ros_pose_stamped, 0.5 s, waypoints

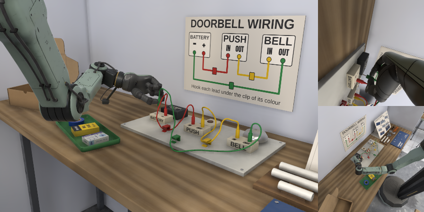R 662 149 84, 4 -93 -38, 100 3 4, 0, tips 22 42 129, 25 66 131, 8 54 76, -14 52 68. Camera -110 -547 377, 71 65 -29, 67 -74 0
pose: {position: {x: 0.6617, y: 0.1489, z: 0.0839}, orientation: {x: 0.587, y: 0.586, z: -0.377, w: 0.411}}
gripper: {position: 0.0000}
thumb: {thumb_x: 0.0223, thumb_y: 0.0424, thumb_z: 0.1286}
index: {index_x: 0.0247, index_y: 0.0663, index_z: 0.1312}
middle: {middle_x: 0.0085, middle_y: 0.0539, middle_z: 0.0760}
ring: {ring_x: -0.0138, ring_y: 0.0517, ring_z: 0.0675}

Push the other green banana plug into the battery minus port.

pose: {position: {x: 0.6604, y: 0.1477, z: 0.0677}, orientation: {x: 0.587, y: 0.587, z: -0.377, w: 0.411}}
gripper: {position: 0.0005}
thumb: {thumb_x: 0.0223, thumb_y: 0.0465, thumb_z: 0.1266}
index: {index_x: 0.0256, index_y: 0.0612, index_z: 0.1282}
middle: {middle_x: 0.0085, middle_y: 0.0547, middle_z: 0.0752}
ring: {ring_x: -0.0138, ring_y: 0.0524, ring_z: 0.0667}
